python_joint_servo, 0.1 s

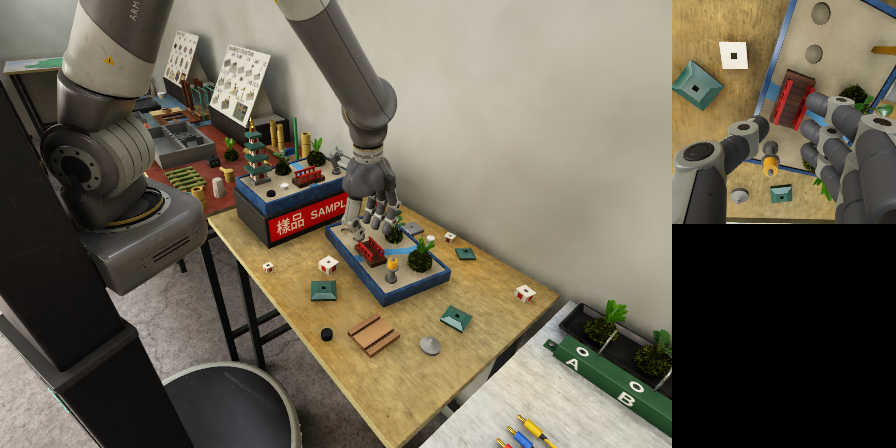R joints 60 24 21 122 -21 36 -28, 415 -299 132, 9 -1 -100, 97 -23 9, 32, tips 0 -28 181, 30 30 183, 0 28 183, -30 31 183. Torso joints 782. Base. Camera -175 -585 581, 70 44 -56, 54 -84 0
arm.servo_j([1.055, 0.427, 0.369, 2.134, -0.359, 0.629, -0.482])
arm.gripper.move(0.032)
arm.move_thumb(0.000, -0.028, 0.181)
arm.move_index(0.030, 0.030, 0.183)
arm.move_middle(0.000, 0.028, 0.183)
arm.move_ring(-0.030, 0.031, 0.183)
torso.move(0.782)
base.move(0.000, 0.000, 0.000)

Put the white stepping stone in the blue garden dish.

arm.gripper.move(0.147)
arm.move_thumb(0.000, -0.088, 0.178)
arm.move_index(0.030, 0.120, 0.161)
arm.move_middle(0.000, 0.087, 0.179)
arm.move_ring(-0.030, 0.120, 0.161)
